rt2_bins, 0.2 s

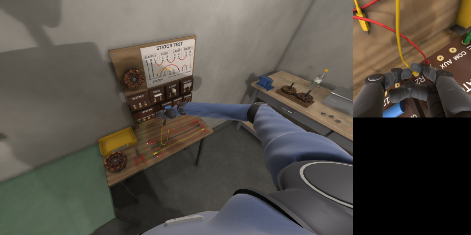R 935 -165 125, 68 21 -70, 22 86 47, 0, tips 0 -11 167, 15 4 172, -15 -25 120. Base. Head -20 45. Camera 134 -35 931, 66 -23 -72, -34 -94 0

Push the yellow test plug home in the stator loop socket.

0 128 128 128 128 128 128 255 128 128 128 128 128 128 128 128 128 128 128 128 128 128
